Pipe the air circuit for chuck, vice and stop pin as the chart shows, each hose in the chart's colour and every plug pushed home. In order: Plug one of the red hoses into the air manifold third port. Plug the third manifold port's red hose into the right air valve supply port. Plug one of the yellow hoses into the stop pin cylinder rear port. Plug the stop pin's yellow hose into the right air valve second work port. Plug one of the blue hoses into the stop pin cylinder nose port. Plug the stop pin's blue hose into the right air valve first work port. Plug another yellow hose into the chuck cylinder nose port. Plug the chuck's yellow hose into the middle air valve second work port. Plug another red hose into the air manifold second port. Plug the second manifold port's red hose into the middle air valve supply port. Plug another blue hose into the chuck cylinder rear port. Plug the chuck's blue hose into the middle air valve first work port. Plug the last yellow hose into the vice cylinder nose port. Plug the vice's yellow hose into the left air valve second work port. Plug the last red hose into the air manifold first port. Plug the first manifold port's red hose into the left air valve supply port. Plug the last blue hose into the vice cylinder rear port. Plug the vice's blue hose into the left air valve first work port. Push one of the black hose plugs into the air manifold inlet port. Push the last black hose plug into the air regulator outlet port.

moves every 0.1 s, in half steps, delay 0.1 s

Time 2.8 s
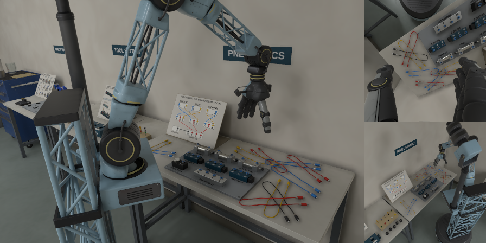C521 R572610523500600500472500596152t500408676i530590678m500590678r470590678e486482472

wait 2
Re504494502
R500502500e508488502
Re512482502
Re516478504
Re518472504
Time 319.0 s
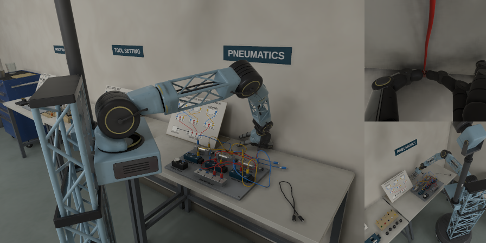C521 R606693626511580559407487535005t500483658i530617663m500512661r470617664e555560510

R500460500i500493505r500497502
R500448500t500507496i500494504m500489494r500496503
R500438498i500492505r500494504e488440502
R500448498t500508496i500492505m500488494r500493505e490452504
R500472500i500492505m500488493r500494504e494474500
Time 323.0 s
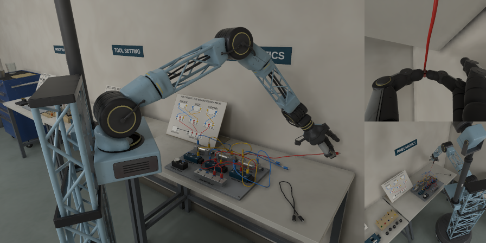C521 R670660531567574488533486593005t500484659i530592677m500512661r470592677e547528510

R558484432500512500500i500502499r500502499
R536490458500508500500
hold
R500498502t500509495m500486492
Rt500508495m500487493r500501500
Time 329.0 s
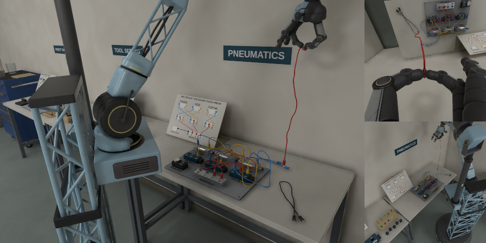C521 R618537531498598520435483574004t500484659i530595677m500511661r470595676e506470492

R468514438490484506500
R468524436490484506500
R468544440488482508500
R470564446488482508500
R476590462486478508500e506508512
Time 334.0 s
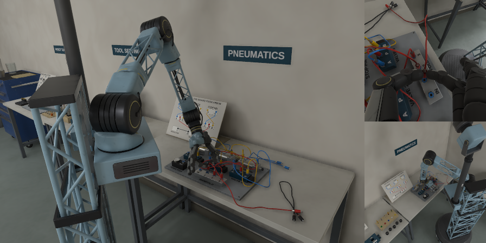C521 R520677545524574438407500464004t500484658i530593677m500512662r470593677e469516569

R496516506
R498514504
R498512502
R500510500
R500510500
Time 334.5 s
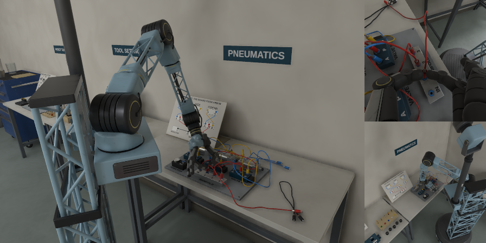C521 R519681546524574438407500464004t500484658i530593676m500512662r470593677e469520571

R500506502i500501500r500501499
R498504506t500509495m500484490
R498502508t500510494m500482488
R498502510t500512493m500480486
R498502510t500513491m500477484
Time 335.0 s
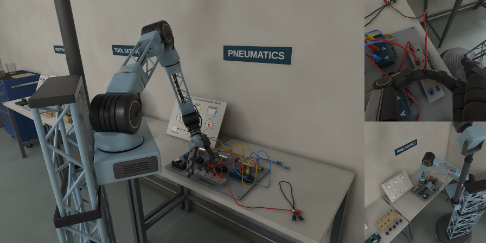C521 R519681547524574438407500464004t500484658i530595676m500512662r470594676e469520571

R498504510t500515491m500475483
R498506508t500516490m500474482
R500508504
R500512502
R500516500
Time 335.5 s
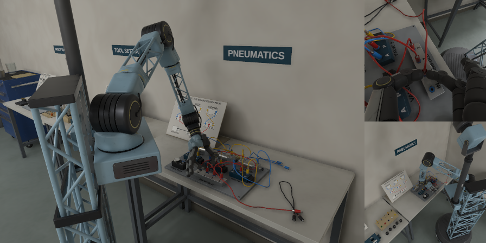C521 R519682548524574438407500464004t500484658i530594676m500512661r470594676e469521571

R500520500
R500520500
hold
hold
R502508496
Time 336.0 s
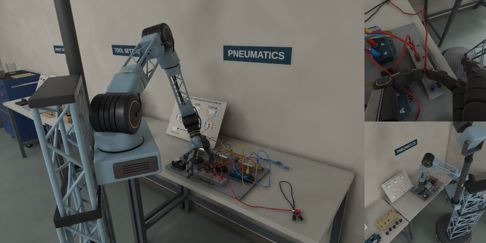C521 R518684549524574438407500464005t500484658i530594676m500512661r470594676e470523572

hold
hold
hold
R502508498
R502510498
hold
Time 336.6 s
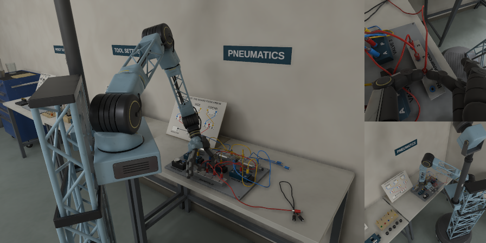C521 R518684549524574438407500464004t500484658i530594676m500512661r470594676e470523572

hold
R502504498
R502500500
R502498500
R502496498
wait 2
R502502500
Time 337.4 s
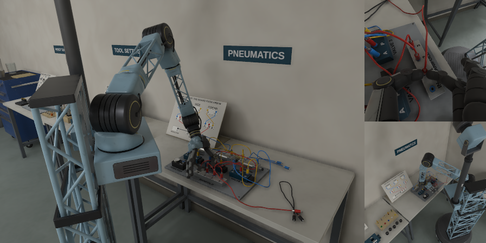C521 R518684549524575438407500464004t500484659i530594676m500512662r470594676e470523572

R502506500r500501500
Rt500511492i500508496m500481487r500508496
R504502500t500502497i500517491m500496495r500520489
Rt500495499i500525484m500506498r500522486
R502500502t500494500m500508499r500521486
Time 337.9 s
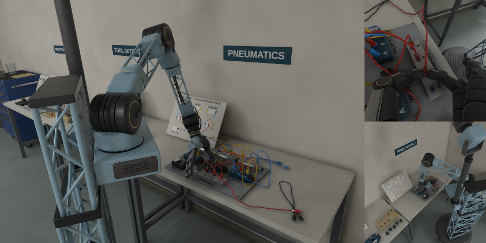C521 R518684549524574438407500464005t500484658i530605671m500513661r470606670e470523572

R498488506t500492501i500514490m500508500r500515489e490490498
R496472512t500496501m500505501r500508494e490476492
R494452520t500498500i500505496m500501500r500503497e488460484
R498436526e490450478
R512424532r500501499e496446472
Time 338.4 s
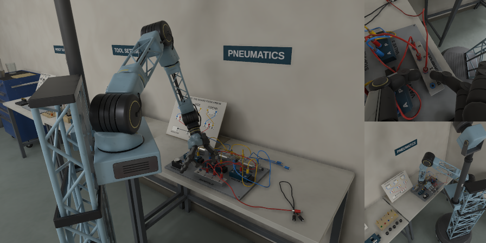C521 R518678552524575438407500464019t500478658i530624658m500520660r470624658e468516569

R528422532i500503497e506448470
R526448522e508468480
R512478508t500501500
hold
hold
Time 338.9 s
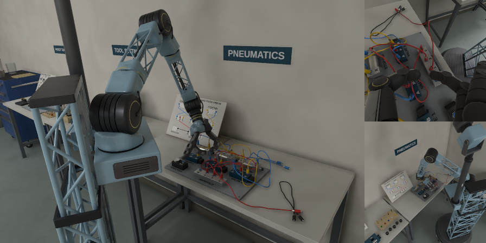C521 R522665557524575438407500464019t500478658i530622659m500520660r470625657e469509565

hold
hold
R520470510500498500500t500498500m500501500
R538438518500496500500
R544408516500488502500
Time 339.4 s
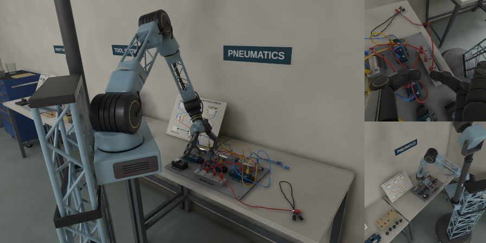C521 R524661558525574438407500463019t500478658i530623659m500520660r470625657e470505562

R538400502498480502500e486430452
R530394490498474502500e474420444
R528396474498472500500
R538410454496472500500
R550428434496472500500
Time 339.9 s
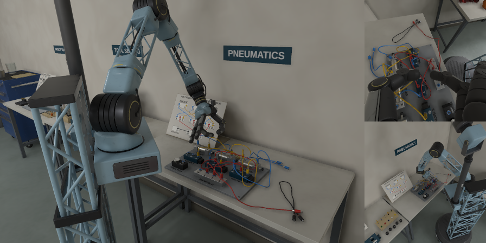C521 R533636556535575444416498446021t500477658i530623659m500521660r470625657e466486548

R560450422496472502500i500503497
R564464416496472502500
R568476412496472500500e504468460
R568484412498472500500e504474466
R568490412498472500500e508482472
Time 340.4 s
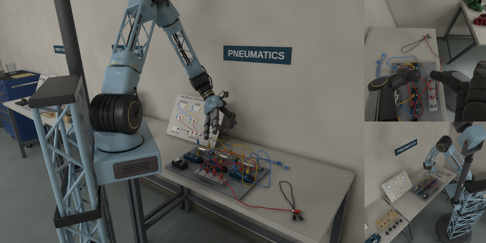C521 R549626536547574452432495427021t500476658i530622659m500521660r470625657e467475535

R570494410496472500500e512488478
R572500410496472500500e514496490
R568502414498472500500e512504502
R554506428498478500500e508510512
R542508444498484500500e504518522
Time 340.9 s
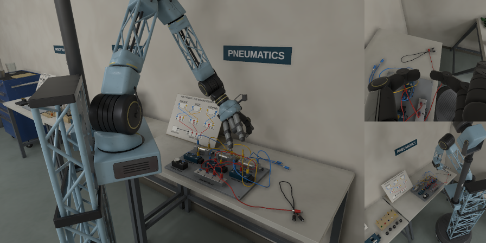C521 R567625514557573462451493413021t500476658i530622659m500521660r470625657e471474532

R536510456498486498500e496528538
R536510456498488498500e500532542
R538516448498490500500
R546522442498494500500
R550528440e576520488
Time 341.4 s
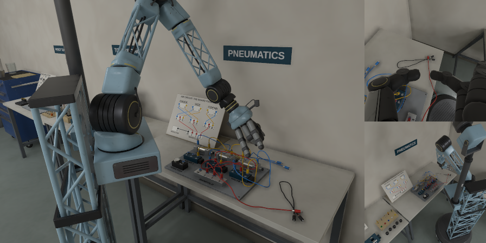C521 R577628502560573467461491408021t500476658i530622659m500521660r470625657e477480537

R548538444498498500500e578528492
R542548448e584536492
R538564452498500500500e598542484
R536580456498500500500
R528596468496500500500
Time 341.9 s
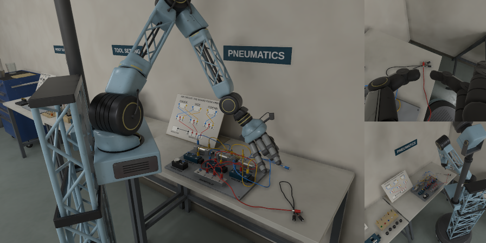C521 R588641488560572466462489408021t500476658i530622659m500521660r470625657e499490535

R518606480
R512610488498500500500
R508612488498500500500
R508606490
R506596494498498500500
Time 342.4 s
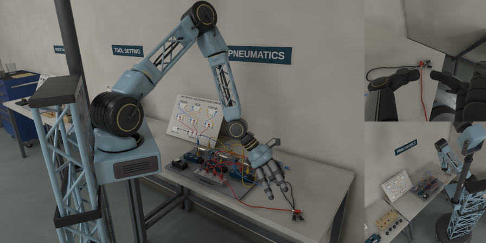C521 R592668483560571464461486409021t500476658i530622659m500521660r470625657e520513537

R504568494
R500534498
hold
hold
hold
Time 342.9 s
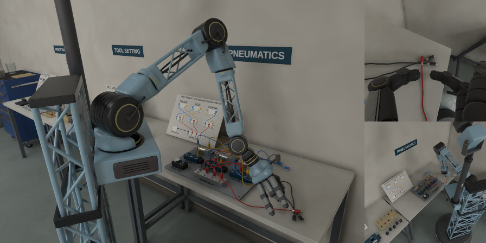C521 R593679483560571464462486409021t500476658i530622659m500521660r470625657e525521538

R518512492
R536522486500498502500
R546530480502496502500
R546530482502496502500
R544530482502496502500
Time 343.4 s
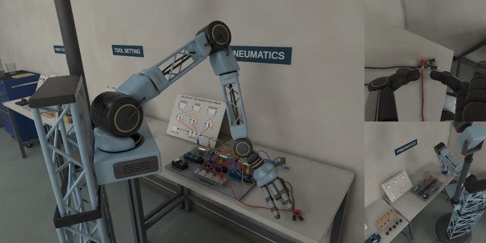C521 R600684480560572465463486408021t500476658i530622659m500521660r470625657e532526533

R542530486
R526534488
R510532494500498500500
R500528500
R500520502
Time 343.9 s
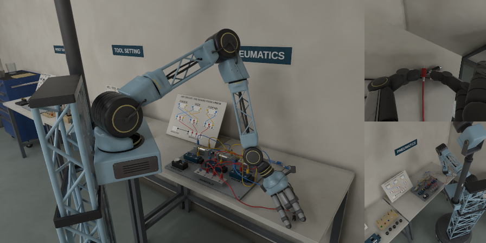C521 R606692477560572466465486407021t500476658i530622659m500521660r470625657e538534530

R500512500
R500508500
hold
hold
hold
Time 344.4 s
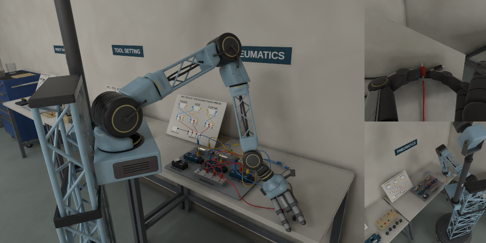C521 R606694477560572467465486407021t500477657i530622659m500521660r470625657e538535530

hold
R500502504
R500504508t500500501
R500504508
hold
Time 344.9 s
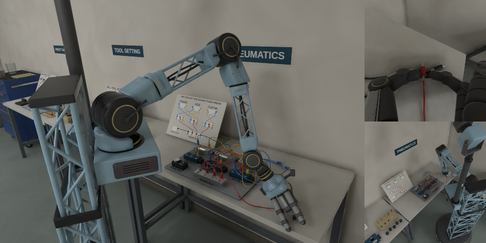C521 R606695478560572467465486407020t500477657i530622659m500521660r470625657e538536531

hold
hold
Rt500501501i500503498m500498500
Rt500504501m500495500
hold
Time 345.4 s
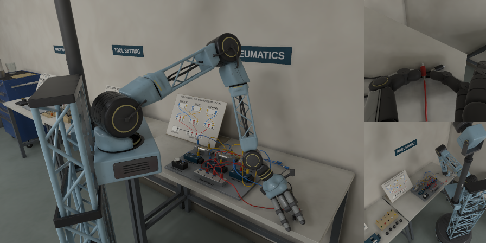C521 R606695479560572467466486407018t500479658i530623658m500520660r470625657e538536531

Rt500504500m500495500
Rt500504500m500495500
Rm500495500
Rt500503500m500495500
Rt500504500m500500499
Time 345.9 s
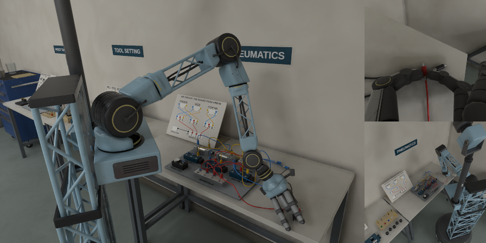C521 R606695479560572467466486407007t500483658i530625657m500513660r470625657e538536531

Rt500502498i500499501m500495497r500499501
Rt500508495i500494505m500486492r500494505
Rt500513491i500493506m500477486r500493506
Rt500515491i500492506m500476485r500493506
R500500498i500492506m500476484r500492506
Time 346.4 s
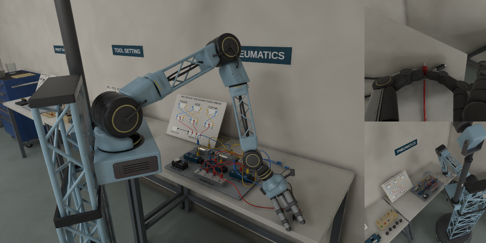C521 R607695479560572467466486407005t500484658i530619661m500512660r470620661e538536531

R500494498i500492506m500475484r500492506
R500488498t500516490i500492505r500492506
R500480498t500515491i500492505m500477486r500492505
R500474498t500512493i500492505m500482489r500492505
R500464498t500508495i500492505m500487493r500492505
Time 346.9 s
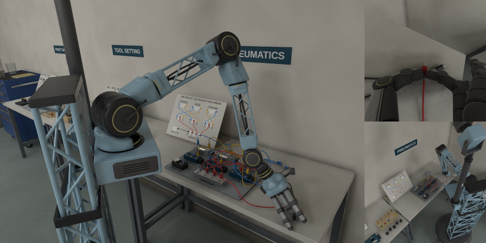C521 R606692479560572467466486407005t500484659i530608669m500512661r470608670e537533531

R500454498i500492505r500492505
R500442500i500491504
R500440500r500497502
R500460500
Ri500498501r500501499
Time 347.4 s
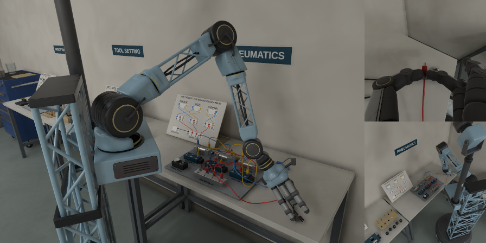C521 R606679479560572467466486407005t500484659i530596676m500512661r470600675e532521530

Rt500509495m500486492r500502499
R500500500t500508495m500487492r500501499
Rr500499500
Rr500499500
Rr500498501
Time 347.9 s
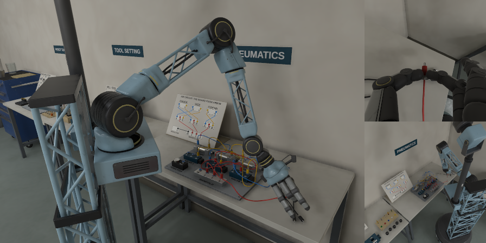C521 R606679479560572467466486407005t500483659i530594676m500512661r470600674e532521530

Rr500497501
hold
hold
Rr500498501
hold
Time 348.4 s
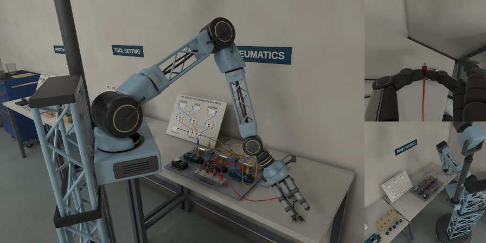C521 R606679479560572467466486407005t500483659i530594676m500512661r470596676e532521530

R500494500502502498500
R496466504506514494500
R492436510512526488500e452456524
R486420518516532484500t500509495m500486492
R482424520516534484500t500511494m500483490
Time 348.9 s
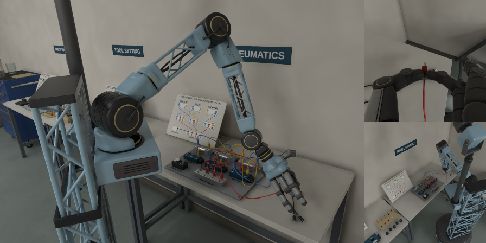C521 R605668480561571463452496412005t500484659i530594676m500512661r470595676e525514533

R484428520518534484500t500512493m500481488
R480432524518532484500t500514492m500479486
R472438532520530484500t500515490m500477484
R462446542520530486500t500516490m500475483
R452456554522530486500
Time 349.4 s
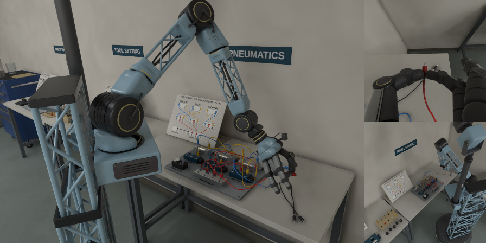C521 R599652487559569459431517430004t500484659i530594676m500511661r470595676e509501537

R448464562524530486500
R444472562524530488500t500516489
R444478562526528488500
R444484564526528490500
R444486564528526490500
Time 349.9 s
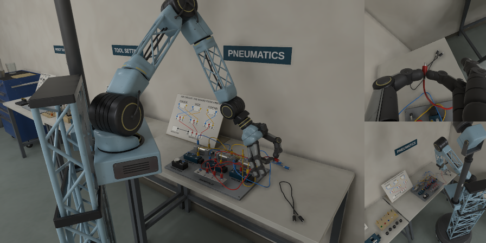C521 R585645504557572460419539455004t500484659i530594676m500511661r470595676e494492540

R444490564528526490500
R442492564528526490500
R442494566530526490500
R444494562530524492500
R442494562530524492500
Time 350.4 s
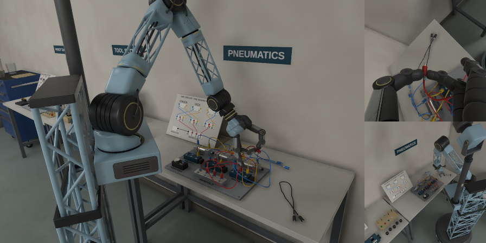C521 R570643520556576467417554486004t500484659i530594676m500511661r470595676e483485539

R442494564532524492500
R442498564532524492500
R442498564532522492500
R442500562532522494500
R442500562532522494500
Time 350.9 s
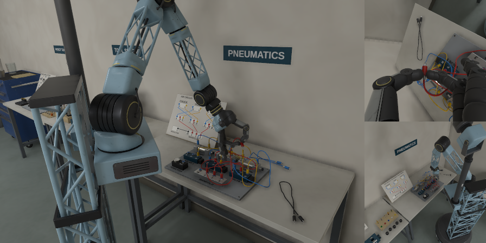C521 R556642537556580477422560519004t500484659i530594676m500511661r470595676e472481540

R442500564532522494500
R442500566532520494500
R440500566534520494500
R440502564534520494500
R438502564534520494500
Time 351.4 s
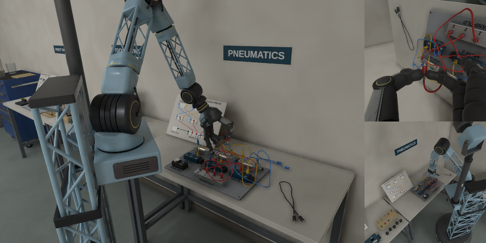C521 R541642554558581490432554550004t500484659i530594676m500511661r470595676e459480543

R438504566534520494500
R438506568536520494500
R438506568536518494500e466506510
R438508568536518494500e472506510
R436510568536516496500e480510512
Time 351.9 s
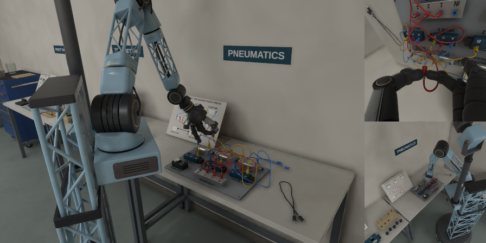C521 R526644571562579504446539574004t500484659i530594676m500511661r470595676e449481545

R436514570536516496500e484514518
R438518570536516496500e484522524
R436530570536518496500e484534534
R438544566536518498500e484548546
R450566556536520498500e488570564
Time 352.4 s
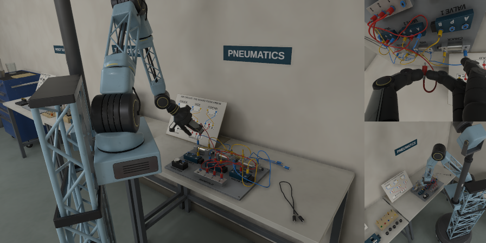C521 R510650589566573518460515590004t500484659i530594676m500511661r470595676e445488553

R462586544532522498500e494588574
R476594528520518500500e498592568
R486586516510510502500e500582556
R494568506504504502500e504562540
R498552502
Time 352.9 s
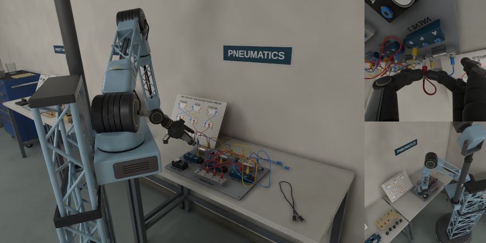C521 R504670596569569520473500596004t500484659i530594676m500511661r470595676e444508568

R500532500
Rt500513491i500499501m500479486r500498500
Rt500510494i500496501m500484490r500496501
Rt500508495i500498501m500487492r500497501
Rr500500501
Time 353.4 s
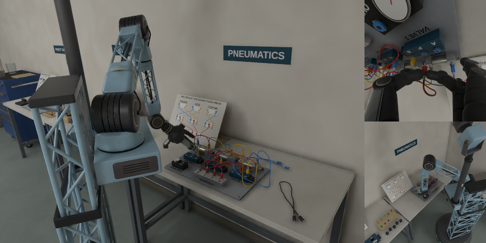C521 R504674596569570520472499596004t500484659i530591677m500511661r470592677e444512570

R498504498i500502499r500502500
R496510494
R494516494
R494518494
R496516494
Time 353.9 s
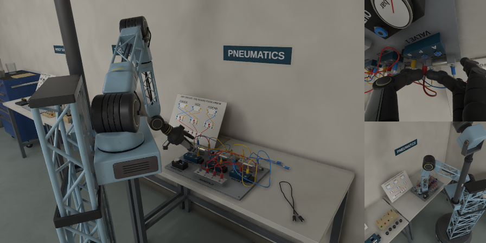C521 R503677596569570520472500596004t500484659i530593677m500511661r470594677e444514571

R498512496
R500510498
R500510500
R500508498
R494506498
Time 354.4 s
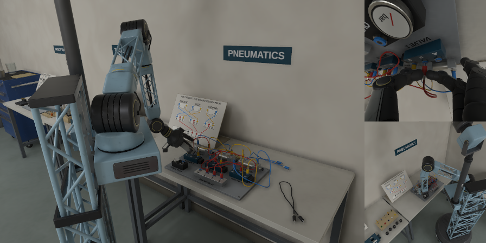C521 R502680595569570520472499596004t500484659i530593677m500511661r470594677e445517573

R494508498t500510494i500501500m500485490r500501499
R494510500t500511493m500482488
R498512500t500513493m500480487
R500514500500500500500t500514491m500478485
R500516500t500515490m500476483
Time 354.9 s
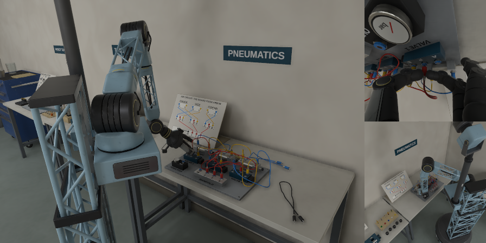C521 R501681595569569520472499596005t500484659i530594676m500512661r470594676e444518574

R500516500t500516490m500475483
R500514500
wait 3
R500510500
hold
hold
R500506500
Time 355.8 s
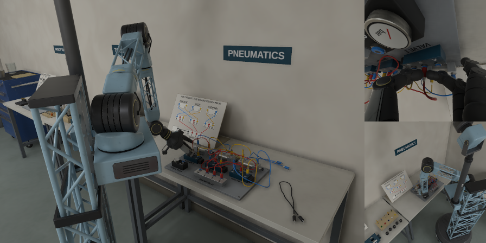C521 R502683595569569520472499596005t500484659i530594676m500511661r470594676e444520574

R500500500
R500498500
hold
R500496500t500513491i500499500m500479486r500499501
Rt500510494i500496501m500485490r500496502
Rt500509494i500498501m500486491r500497501
Rt500511494i500501500m500484490r500499500
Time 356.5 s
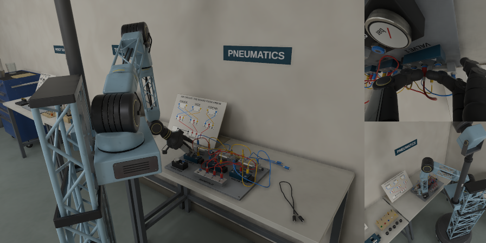C521 R501683595569570520472500596004t500484659i530592677m500511661r470591678e445519574

Rt500512493m500482488r500502499
R500500498t500514491m500478485
R500506498t500516490m500476483
Rt500508495m500487492
R500504498t500500501m500499500r500499500
R502504496t500499500m500501500
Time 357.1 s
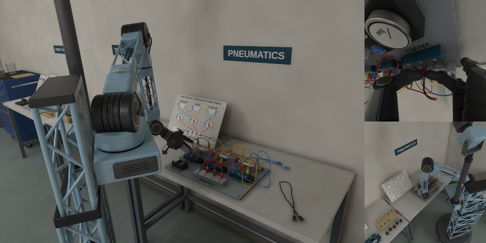C521 R502683595569569520472499596004t500484659i530594677m500511661r470593677e445519574

hold
R498496496t500498500m500502500
R488480496t500498500e484482492
R480462492t500495500i500502499m500505500r500502499
R476444488t500494499i500516492m500507499r500517492
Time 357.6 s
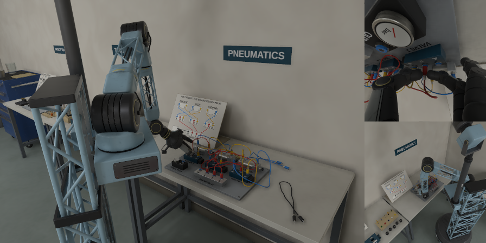C521 R500679594569569520472499596009t500481659i530594677m500514661r470593677e443516573

R480432476t500496499i500517491r500521489
R486422460i500517490r500517491
R492436458t500500499i500515490m500501500r500515489
R498466474i500514489r500513490
hold
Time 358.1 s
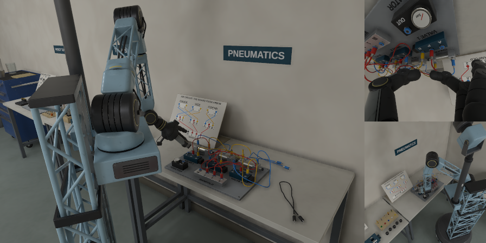C521 R496664587569570521472499596019t500478658i530618662m500520660r470618662e441501564

Ri500506495r500506495
Ri500503497
R500494496t500499500m500501500
R506470476500502500500r500501499e496472478
R516444454500504500500e504444458
